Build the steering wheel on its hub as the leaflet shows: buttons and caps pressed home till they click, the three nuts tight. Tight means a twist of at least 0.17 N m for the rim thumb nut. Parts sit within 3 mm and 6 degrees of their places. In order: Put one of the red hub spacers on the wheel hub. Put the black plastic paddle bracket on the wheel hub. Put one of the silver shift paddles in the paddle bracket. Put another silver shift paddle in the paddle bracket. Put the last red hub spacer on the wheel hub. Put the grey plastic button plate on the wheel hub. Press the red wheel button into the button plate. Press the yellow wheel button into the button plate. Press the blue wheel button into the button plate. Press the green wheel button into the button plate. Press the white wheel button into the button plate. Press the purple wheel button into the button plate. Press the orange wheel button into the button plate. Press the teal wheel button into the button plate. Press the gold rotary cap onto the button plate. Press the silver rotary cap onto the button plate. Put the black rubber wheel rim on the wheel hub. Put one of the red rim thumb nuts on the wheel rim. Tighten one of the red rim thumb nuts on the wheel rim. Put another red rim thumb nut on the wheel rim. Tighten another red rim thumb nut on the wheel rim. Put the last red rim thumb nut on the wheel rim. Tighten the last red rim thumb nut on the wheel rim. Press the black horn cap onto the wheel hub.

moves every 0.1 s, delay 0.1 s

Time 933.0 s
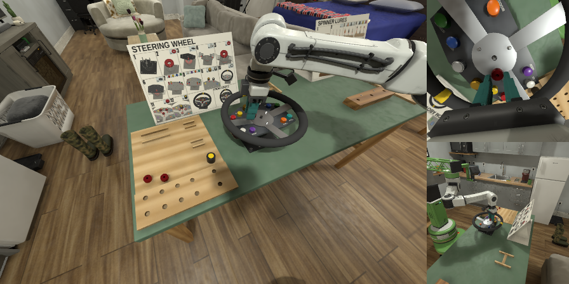C551 R533585349501600498498498400027e605530304

R513499496
R513500499
R506500501499501499486
R502500501
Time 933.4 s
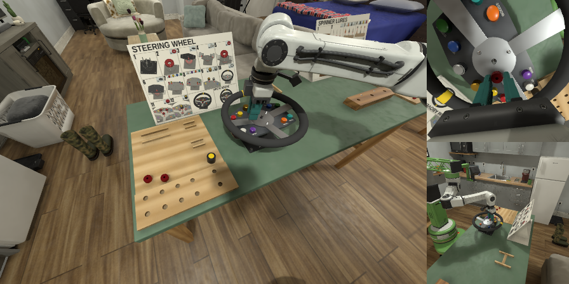C551 R535584348499600501498501400026e608530301

hold
R501500500500500500500
hold
hold
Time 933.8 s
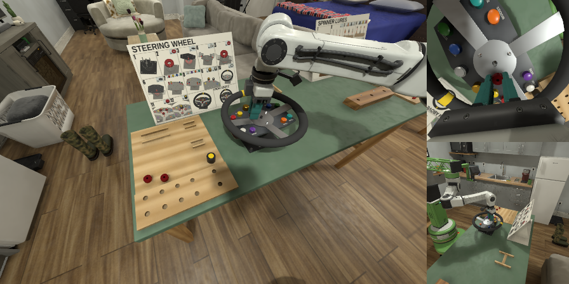C551 R536585348500600500497500400023e608530302

hold
hold
R500500500500514500500e500497500
R500500500500528500500
R500500500500535500500
